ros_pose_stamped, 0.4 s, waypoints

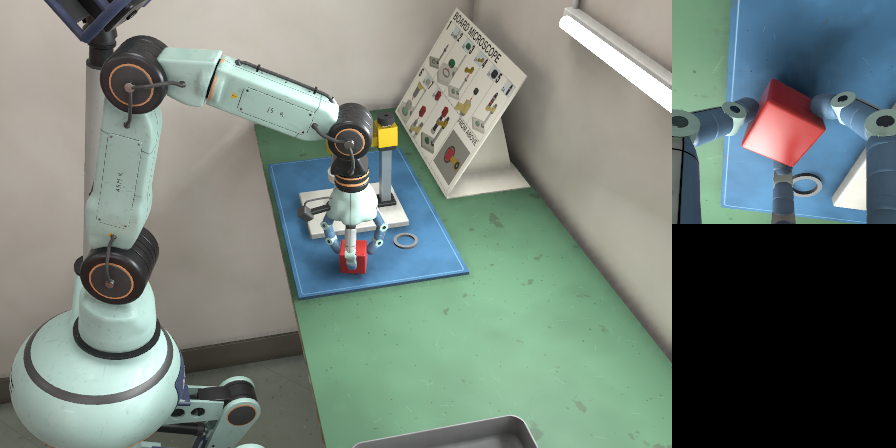R 400 -97 46, 0 0 -100, 32 95 0, 49, tips 0 -31 145, 29 16 146, -29 16 146. Base. Camera 160 -1113 852, 16 80 -58, 97 -22 -3
pose: {position: {x: 0.4000, y: -0.0966, z: 0.0459}, orientation: {x: -0.163, y: -0.987, z: -0.001, w: 0.000}}
gripper: {position: 0.0489}
thumb: {thumb_x: 0.0000, thumb_y: -0.0309, thumb_z: 0.1453}
index: {index_x: 0.0294, index_y: 0.0155, index_z: 0.1459}
middle: {middle_x: -0.0292, middle_y: 0.0157, middle_z: 0.1456}
base: {forward: 0.0000, left: 0.0000, turn_left: 0.000}

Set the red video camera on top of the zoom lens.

pose: {position: {x: 0.3887, y: -0.0623, z: 0.1457}, orientation: {x: 0.076, y: -0.997, z: -0.001, w: -0.001}}
gripper: {position: 0.0345}
thumb: {thumb_x: 0.0000, thumb_y: -0.0199, thumb_z: 0.1414}
index: {index_x: 0.0104, index_y: 0.0075, index_z: 0.1389}
middle: {middle_x: -0.0111, middle_y: 0.0073, middle_z: 0.1389}
